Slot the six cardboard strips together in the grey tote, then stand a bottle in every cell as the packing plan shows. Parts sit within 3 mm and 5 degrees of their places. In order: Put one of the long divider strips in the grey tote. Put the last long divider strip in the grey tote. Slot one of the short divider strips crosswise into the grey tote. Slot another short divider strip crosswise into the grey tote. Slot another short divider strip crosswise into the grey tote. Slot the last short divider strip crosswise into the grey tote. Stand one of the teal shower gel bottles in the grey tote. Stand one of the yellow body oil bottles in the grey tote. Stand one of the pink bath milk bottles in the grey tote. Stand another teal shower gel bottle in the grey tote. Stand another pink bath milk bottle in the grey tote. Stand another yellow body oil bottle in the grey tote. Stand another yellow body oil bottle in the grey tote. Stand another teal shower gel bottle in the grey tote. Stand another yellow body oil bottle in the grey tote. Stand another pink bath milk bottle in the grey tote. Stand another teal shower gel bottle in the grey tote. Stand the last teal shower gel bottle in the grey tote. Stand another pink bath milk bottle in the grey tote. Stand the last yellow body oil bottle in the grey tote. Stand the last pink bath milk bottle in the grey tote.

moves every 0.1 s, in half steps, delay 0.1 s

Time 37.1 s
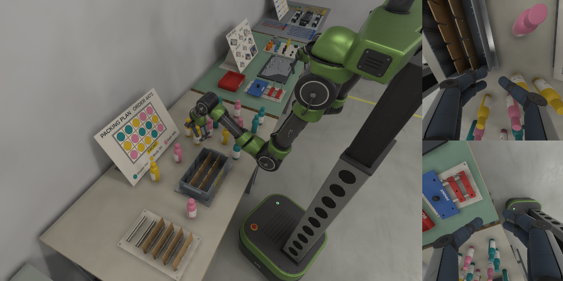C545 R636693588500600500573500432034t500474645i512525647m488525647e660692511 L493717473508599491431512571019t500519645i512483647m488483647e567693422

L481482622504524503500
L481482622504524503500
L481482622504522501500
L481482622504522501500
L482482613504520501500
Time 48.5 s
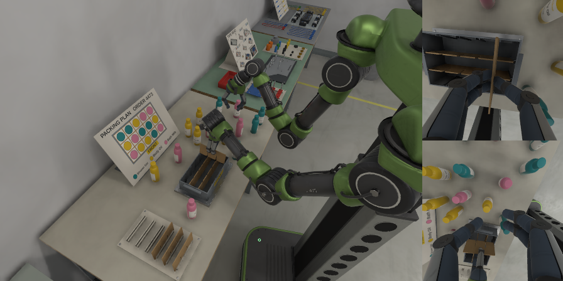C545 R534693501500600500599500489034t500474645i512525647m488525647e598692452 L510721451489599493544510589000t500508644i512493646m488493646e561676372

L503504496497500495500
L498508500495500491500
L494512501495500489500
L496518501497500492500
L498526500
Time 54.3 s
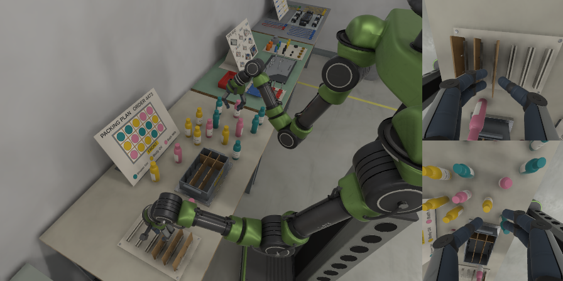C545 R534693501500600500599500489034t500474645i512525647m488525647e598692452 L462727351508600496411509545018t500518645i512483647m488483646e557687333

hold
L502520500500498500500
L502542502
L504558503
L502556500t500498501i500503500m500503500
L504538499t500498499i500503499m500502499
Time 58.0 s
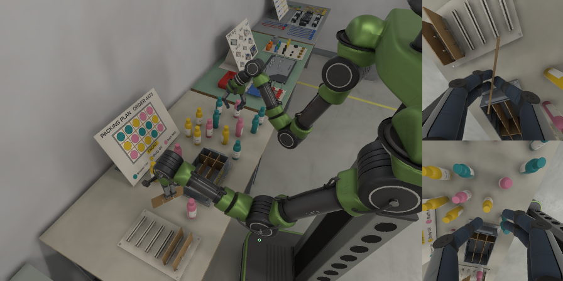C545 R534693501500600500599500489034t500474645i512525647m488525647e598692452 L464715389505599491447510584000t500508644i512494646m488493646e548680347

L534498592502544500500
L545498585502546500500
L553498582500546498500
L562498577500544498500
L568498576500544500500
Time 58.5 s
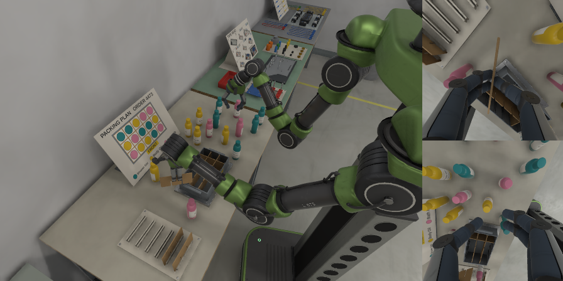C545 R534693501500600500599500489034t500474645i512525647m488525647e598692452 L472715409502599490479510597000t500508644i512494646m488493646e548677355

L575500571502544500500
L577498571502546500500
L579498570500546500500
L579498570500546500500
L579500570500544500500
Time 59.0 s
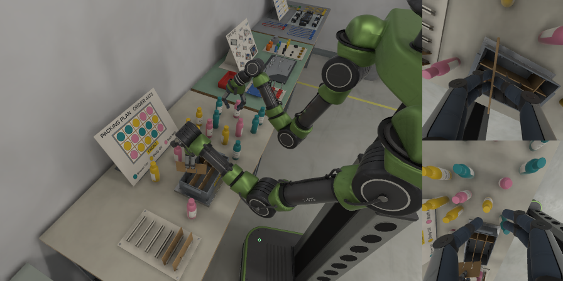C545 R534693501500600500599500489034t500474645i512525647m488525647e598692452 L487715426498599490512510599000t500508644i512494646m488493646e552677362

L577500567500542498500
L567506558500536498500
L552512544500530498500
L531510525
hold
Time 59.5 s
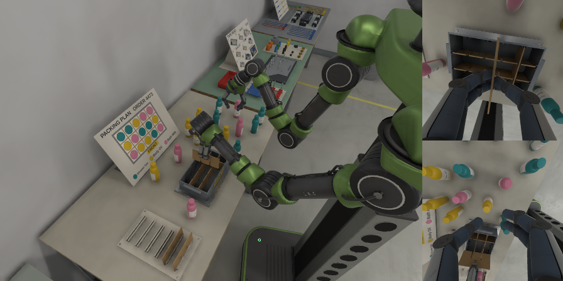C545 R534693501500600500599500489034t500474645i512525647m488525647e598692452 L502716440496599490541511591000t500508644i512494646m488493646e556676368

L504500501
hold
hold
L505508495505498507500
L507514493509496511500
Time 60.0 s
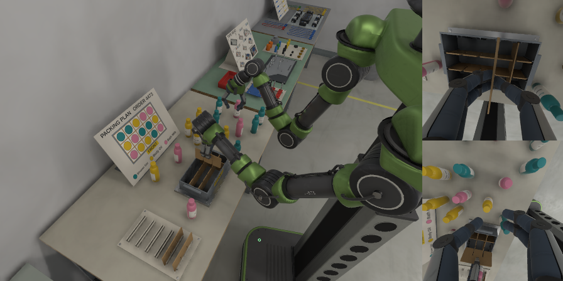C545 R534693501500600500599500489034t500474645i512525647m488525647e598692452 L504717441496599490544510589000t500508644i512494646m488493646e557676369

L507518491509496511500
L505514493
L503512494503500505500
L502512498
L505510497
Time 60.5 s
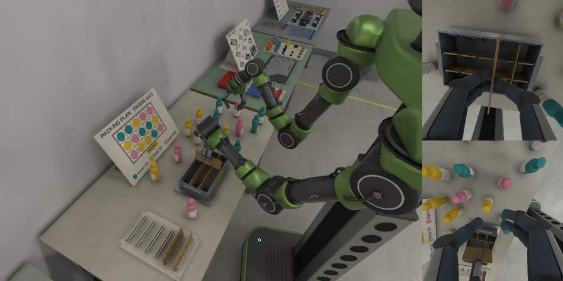C545 R534693501500600500599500489034t500474645i512525647m488525647e598692452 L504720440490599495541509591000t500508644i512494646m488493646e560680365

L507506497
L505506497497500493500
L498506500495500489500
L494512501495500489500
L494518501497500493500t500488494i500512494m500511495
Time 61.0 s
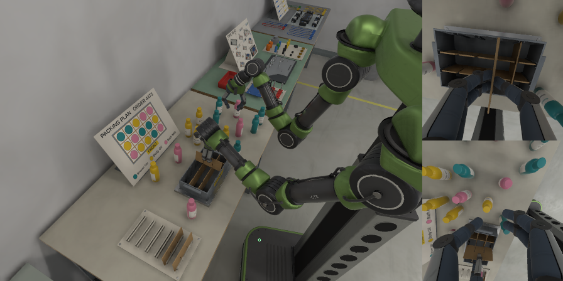C545 R534693501500600500599500489034t500474645i512525647m488525647e598692452 L505722441492600494542509590000t500508644i512494646m488493646e560679366

L498526500
L500534498
L503542496
L503548496500500500500
L500548498
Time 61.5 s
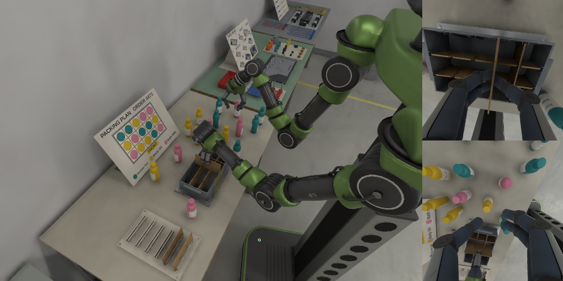C545 R534693501500600500599500489034t500474645i512525647m488525647e598692452 L504729441495600492542509590000t500508644i512494646m488493646e559678367

L500546498
L500538498
L502528498
L502514498
hold
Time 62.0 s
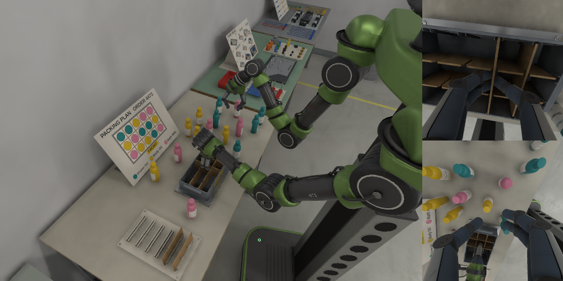C545 R534693501500600500599500489034t500474645i512525647m488525647e598692452 L504738441496600492542509590000t500508644i512494646m488493646e558678367

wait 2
Lt500491496i500509496m500508497
Lt500497499i500503499m500503499
Lt500501500i500499500m500499500
Lt500502500i500498500m500498500
Lt500503500i500497500m500497500
Lt500504500i500496500m500496500
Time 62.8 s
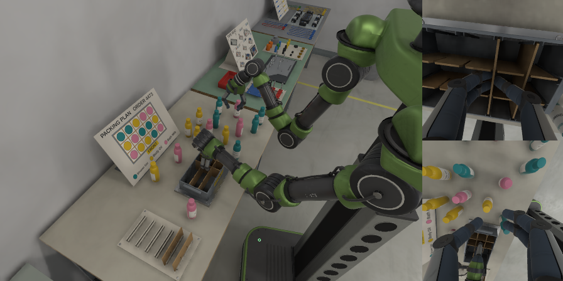C545 R534693501500600500599500489034t500474645i512525647m488525647e598692452 L504739441495600492542509590001t500510645i512492646m488492646e558678367

Lt500508500i500491500m500492500
Lt500506500
Lt500504500
Lt500501501
L500494498
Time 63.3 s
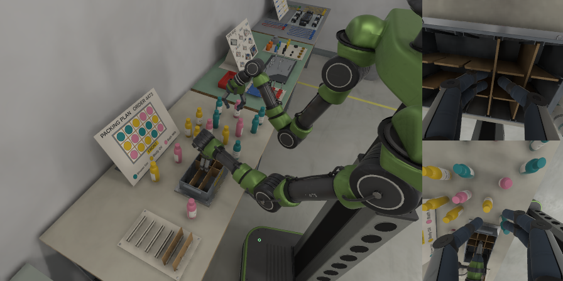C545 R534693501500600500599500489034t500474645i512525647m488525647e598692452 L504739441495600492542509590017t500518645i512484646m488484646e559678367

L500472498
L501442496
L501408494500498500500
L500388486500494500500
L491390464500484500500
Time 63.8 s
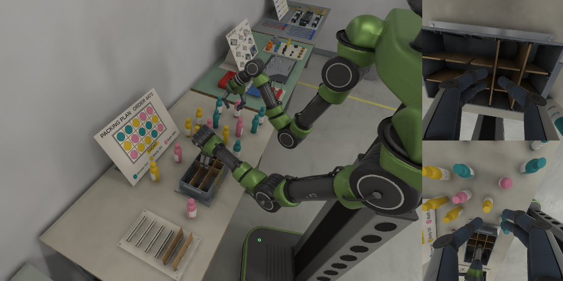C545 R534693501500600500599500489034t500474645i512525647m488525647e598692452 L504731441495600492542509590018t500518646i512483646m488483646e559678366

L482410439500474500500
L475444418500464498500
L470472409500458498500
L469492403498454498500
L469498403498454500500
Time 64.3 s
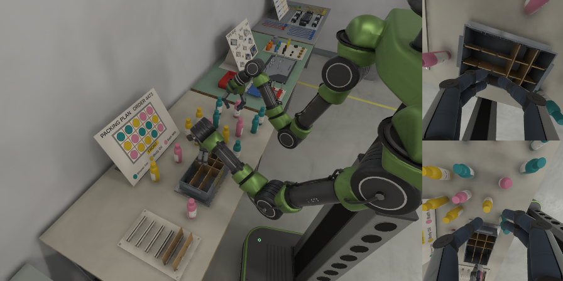C545 R534693501500600500599500489034t500474645i512525647m488525647e598692452 L500714429497600492523508597018t500518646i512483646m488483646e559681360

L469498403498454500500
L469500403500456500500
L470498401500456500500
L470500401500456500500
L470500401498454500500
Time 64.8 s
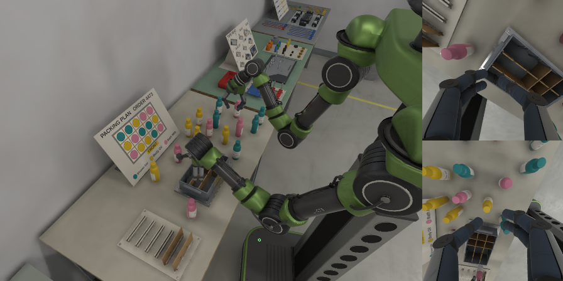C545 R534693501500600500599500489034t500474645i512525647m488525647e598692452 L493714408501600492490508599018t500518646i512483646m488483646e562686350

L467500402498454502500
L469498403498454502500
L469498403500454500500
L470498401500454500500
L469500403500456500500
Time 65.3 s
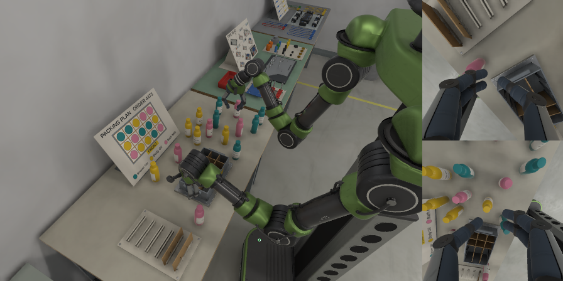C545 R534693501500600500599500489034t500474645i512525647m488525647e598692452 L486714387504600492457509590018t500518646i512483646m488483646e564689342

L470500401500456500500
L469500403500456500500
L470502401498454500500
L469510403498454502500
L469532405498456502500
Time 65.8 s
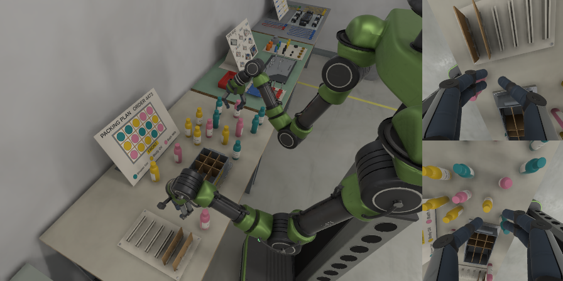C545 R534693501500600500599500489034t500474645i512525647m488525647e598692452 L479714366507600495429508570018t500518646i512483646m488483646e565689336

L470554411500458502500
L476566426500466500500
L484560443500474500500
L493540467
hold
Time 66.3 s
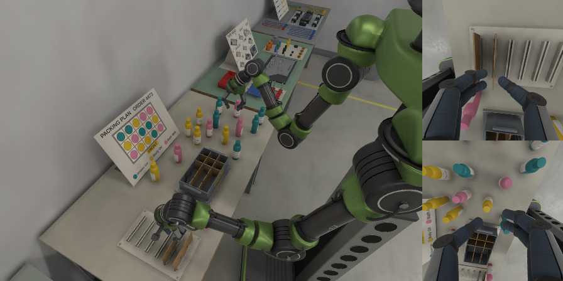C545 R534693501500600500599500489034t500474645i512525647m488525647e598692452 L472724348508600497412509547018t500518646i512483646m488483646e566690331

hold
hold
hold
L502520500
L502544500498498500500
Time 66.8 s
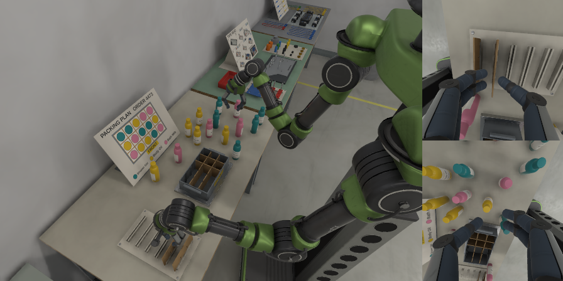C545 R534693501500600500599500489034t500474645i512525647m488525647e598692452 L472727347508600496411509545018t500518646i512483646m488483646e567690331

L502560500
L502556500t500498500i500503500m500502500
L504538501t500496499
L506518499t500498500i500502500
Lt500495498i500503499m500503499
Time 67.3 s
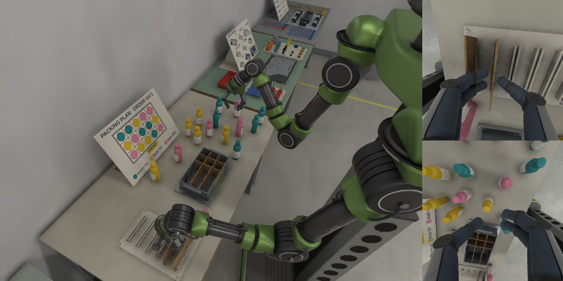C545 R534693501500600500599500489034t500474645i512525647m488525647e598692452 L472737347508600495411509544015t500516645i512485646m488484646e568691331

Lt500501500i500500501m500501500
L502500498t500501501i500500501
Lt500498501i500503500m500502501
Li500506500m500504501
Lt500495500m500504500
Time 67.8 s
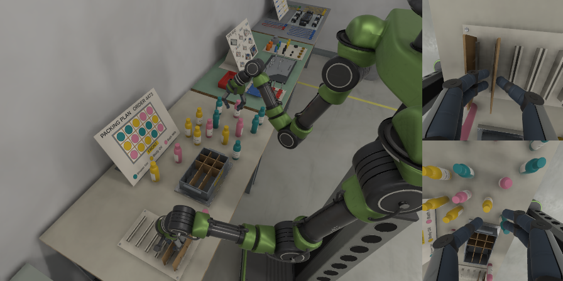C545 R534693501500600500599500489034t500474645i512525647m488525647e598692452 L472738347508600496411509544010t500514646i512487647m488486647e569691331

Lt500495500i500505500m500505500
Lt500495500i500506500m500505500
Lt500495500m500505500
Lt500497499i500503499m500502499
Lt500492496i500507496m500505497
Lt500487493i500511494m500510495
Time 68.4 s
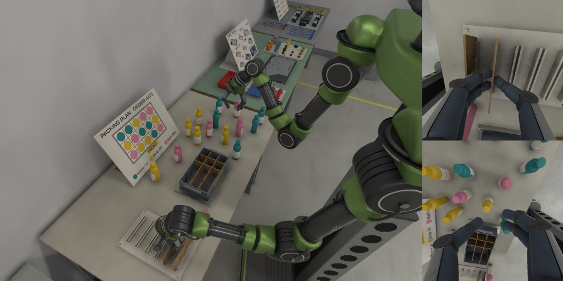C545 R534693501500600500599500489034t500474645i512525647m488525647e598692452 L473738347508600496411509544000t500509646i512492648m488492647e569691331

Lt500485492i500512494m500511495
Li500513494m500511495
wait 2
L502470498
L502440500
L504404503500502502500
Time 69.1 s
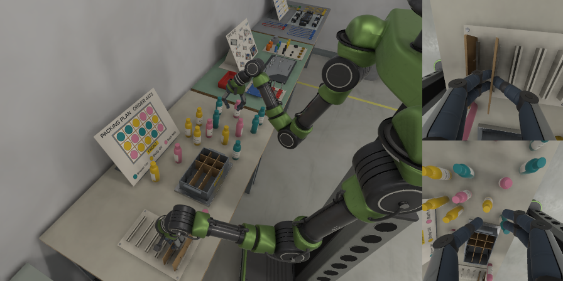C545 R534693501500600500599500489034t500474645i512525647m488525647e598692452 L473736347508600496411509544000t500507645i512493647m488492646e569691331

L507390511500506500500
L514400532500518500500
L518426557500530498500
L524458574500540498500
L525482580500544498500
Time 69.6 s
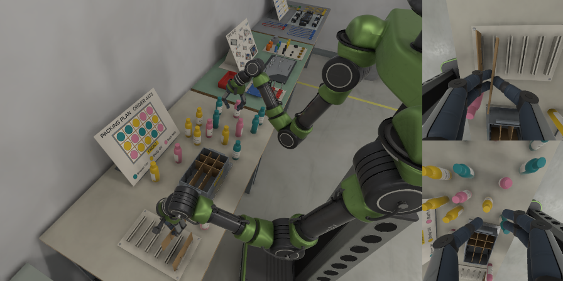C545 R534693501500600500599500489034t500474645i512525647m488525647e598692452 L475716353507600495416509554000t500507645i512493647m488492646e565690332

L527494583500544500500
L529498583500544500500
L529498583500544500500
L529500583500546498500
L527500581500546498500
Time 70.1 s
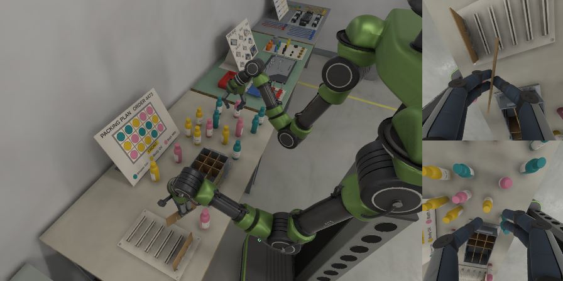C545 R534693501500600500599500489034t500474645i512525647m488525647e598692452 L480715371505600492439510578000t500507645i512493647m488492646e565689337

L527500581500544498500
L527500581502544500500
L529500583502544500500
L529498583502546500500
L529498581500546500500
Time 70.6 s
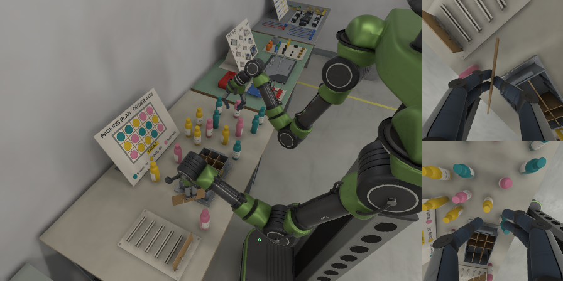C545 R534693501500600500599500489034t500474645i512525647m488525647e598692452 L486715389502599490468510594000t500507645i512493647m488492646e563688342

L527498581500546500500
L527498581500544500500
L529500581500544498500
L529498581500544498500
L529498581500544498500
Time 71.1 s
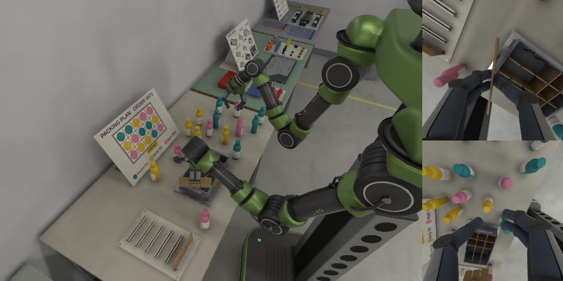C545 R534693501500600500599500489034t500474645i512525647m488525647e598692452 L491715407499599489502511599000t500507645i512493647m488492646e561685350

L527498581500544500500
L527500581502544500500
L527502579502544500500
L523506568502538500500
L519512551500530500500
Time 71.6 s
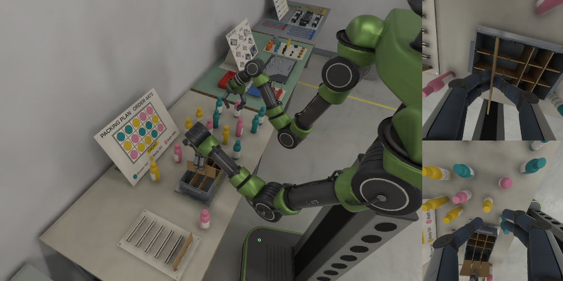C545 R534693501500600500599500489034t500474645i512525647m488525647e598692452 L497716425496599490534511593000t500507645i512493647m488492646e557681359

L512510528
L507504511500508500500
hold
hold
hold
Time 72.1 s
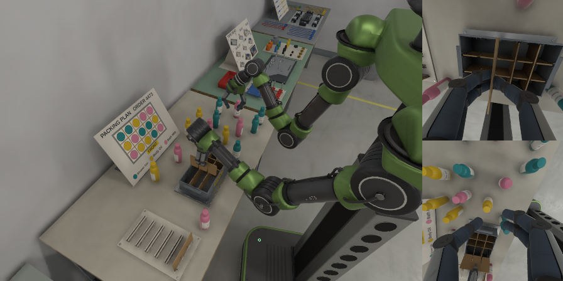C545 R534693501500600500599500489034t500474645i512525647m488525647e598692452 L499717431495599490544511589000t500507645i512493647m488492646e556678363

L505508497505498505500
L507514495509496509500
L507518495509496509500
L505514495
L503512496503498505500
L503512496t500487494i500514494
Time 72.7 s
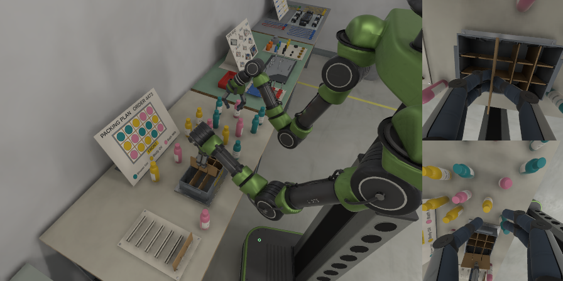C545 R534693501500600500599500489034t500474645i512525647m488525647e598692452 L499720430491599494542509590000t500507645i512493647m488492646e559681361

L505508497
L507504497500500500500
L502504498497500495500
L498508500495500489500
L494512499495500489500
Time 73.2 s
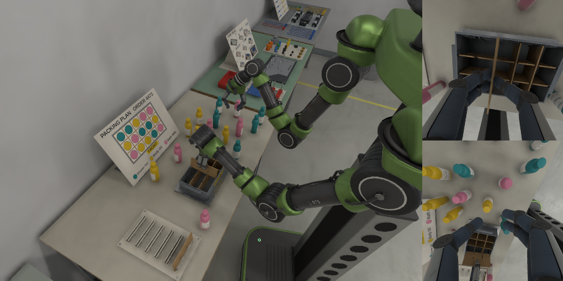C545 R534693501500600500599500489034t500474645i512525647m488525647e598692452 L500722430490599494541510591000t500507645i512493647m488492646e560682360

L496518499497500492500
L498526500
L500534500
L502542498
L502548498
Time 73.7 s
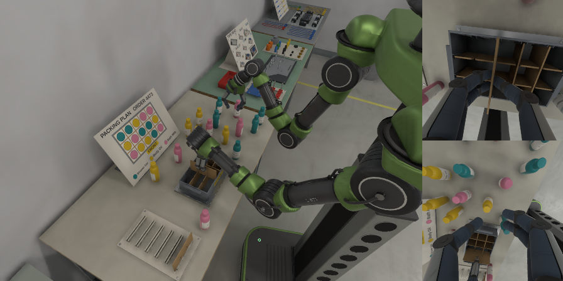C545 R534693501500600500599500489034t500474645i512525647m488525647e598692452 L499727431496600492542509590000t500507645i512493647m488492646e558680362

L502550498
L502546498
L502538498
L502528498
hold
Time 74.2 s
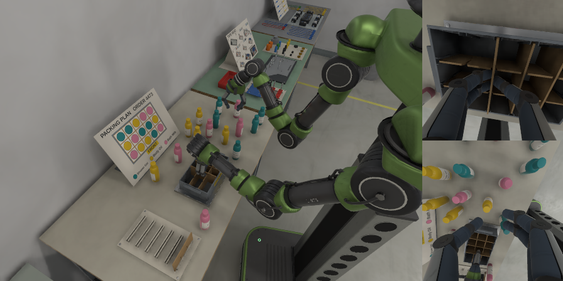C545 R534693501500600500599500489034t500474645i512525647m488525647e598692452 L499737431496600491542509590000t500507645i512493647m488492646e558680361

hold
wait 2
Lt500490495i500510495m500509496
Lt500497499i500504499m500503499
Lt500501500i500499500m500499500
Lt500502500i500498500m500498500
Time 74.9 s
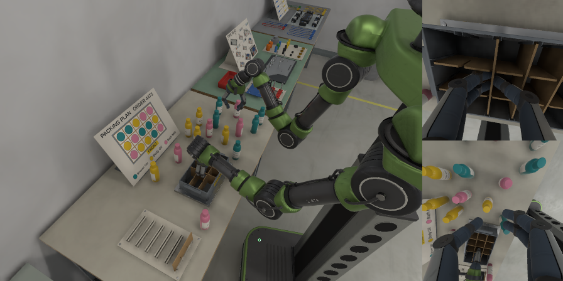C545 R534693501500600500599500489034t500474645i512525647m488525647e598692452 L499739431496600492542509590000t500508645i512493647m488492646e558680361

Lt500503500i500497500m500497500
Lt500504500i500496500m500496500
Lt500509500i500491500m500492500
Lt500507500i500493500m500494500
Lt500505500
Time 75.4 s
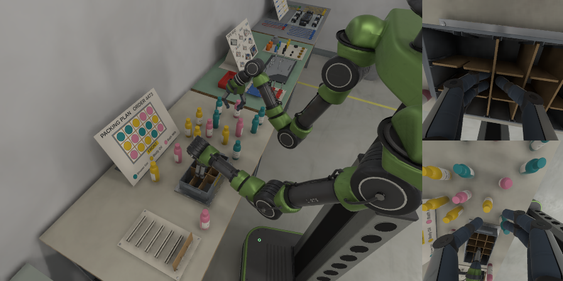C545 R534693501500600500599500489034t500474645i512525647m488525647e598692452 L499739431496600492542509590013t500515645i512486647m488485646e558680361

hold
L500494498
L500470498
L501442494
L497418481500492500500
L489414464500484500500
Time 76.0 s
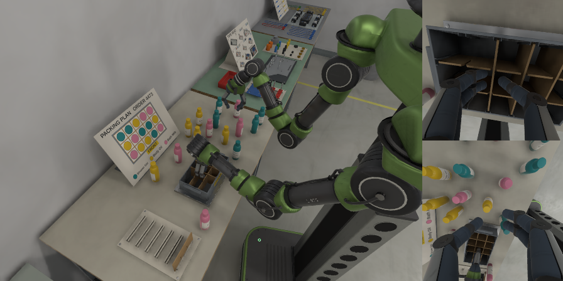C545 R534693501500600500599500489034t500474645i512525647m488525647e598692452 L499735431496600492542509590019t500519645i512483647m488483646e558680361

L478436442500472500500
L472468423498462500500
L468492413498456498500
L466498408500452498500
L465500408500454500500
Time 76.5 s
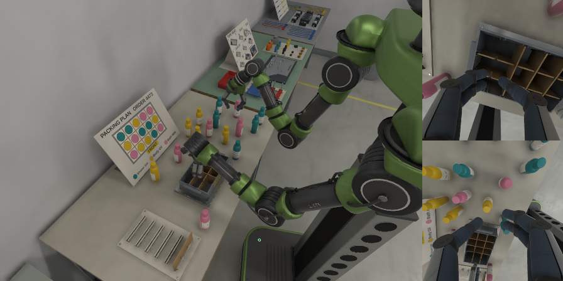C545 R534693501500600500599500489034t500474645i512525647m488525647e598692452 L494724419498600491522509597019t500519645i512483647m488483646e559683355

L466500408500454500500
L466500408500454500500
L466498408500454500500
L468500409500454500500
L470500409498454500500
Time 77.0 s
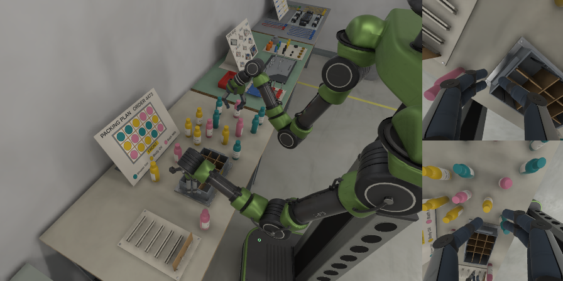C545 R534693501500600500599500489034t500474645i512525647m488525647e598692452 L486724399502600491487509599019t500519645i512483647m488483646e561687346

L477502408498454500500
L481502406500454502500
L489504406500454502500
L496506402500452500500
L502506403500452500500
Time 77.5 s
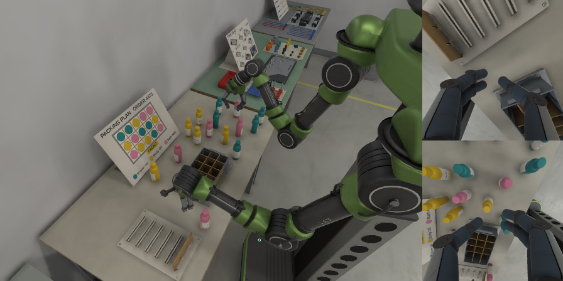C545 R534693501500600500599500489034t500474645i512525647m488525647e598692452 L481724380504600493454509589019t500519645i512483647m488483646e565689339

L504506402500454500500
L506508402498454500500
L506508402498454500500
L508508402498454500500
L507506404500456500500
